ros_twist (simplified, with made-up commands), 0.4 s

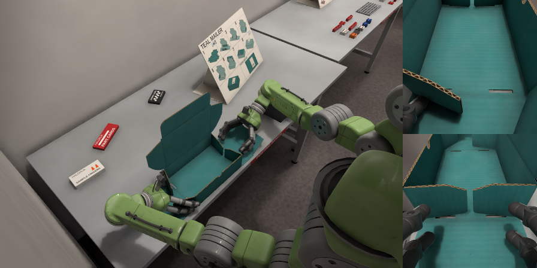R 535 -145 45, 2 86 -51, 100 -2 0, 87, tips 18 -52 147, 18 52 147, -18 51 147, -18 -51 147. L 545 142 28, 0 -81 -59, -100 2 -3, 126, tips 19 89 138, 18 -87 141, -18 -59 147, -18 78 144. Base. Camera 103 462 893, 48 -48 -73, -73 -68 -2

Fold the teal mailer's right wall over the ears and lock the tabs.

right_twist: {linear: {x: -0.002, y: -0.028, z: 0.006}, angular: {x: 0.01, y: 0.01, z: 0.00}}
right_gripper: {position: 0.088}
right_thumb: {thumb_x: 0.000, thumb_y: 0.000, thumb_z: 0.000}
right_index: {index_x: 0.000, index_y: 0.000, index_z: 0.000}
right_middle: {middle_x: 0.000, middle_y: 0.000, middle_z: 0.000}
right_ring: {ring_x: 0.000, ring_y: 0.000, ring_z: 0.000}
left_twist: {linear: {x: 0.000, y: -0.001, z: 0.000}, angular: {x: 0.00, y: 0.00, z: 0.00}}
left_gripper: {position: 0.126}
left_thumb: {thumb_x: 0.000, thumb_y: 0.000, thumb_z: 0.000}
left_index: {index_x: 0.000, index_y: 0.000, index_z: 0.000}
left_middle: {middle_x: 0.000, middle_y: 0.000, middle_z: 0.000}
left_ring: {ring_x: 0.000, ring_y: 0.000, ring_z: 0.000}
cmd_vel: {linear: {x: 0.000, y: 0.000}, angular: {z: 0.000}}
